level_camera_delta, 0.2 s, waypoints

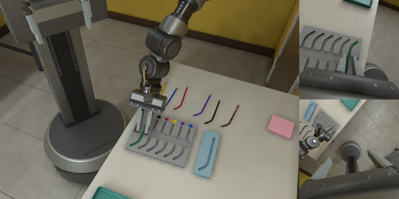R -200 327 531, 0 100 0, -84 0 -54, 110. L -20 682 508, -17 87 -47, -94 0 34, 18. Camera 1514, 0 73 68, 100 0 0

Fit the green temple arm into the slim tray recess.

R500500500 L499511500501499500500
